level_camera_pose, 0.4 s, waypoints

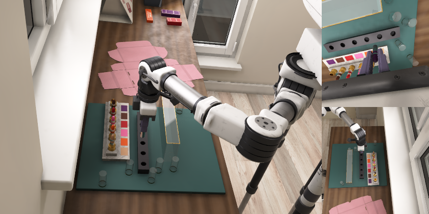R 49 779 846, -1 100 0, 7 0 -100, 13. Base. Camera 1723, 8 63 77, 99 -13 0
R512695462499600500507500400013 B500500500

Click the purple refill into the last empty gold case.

R497687489499600500507500400000
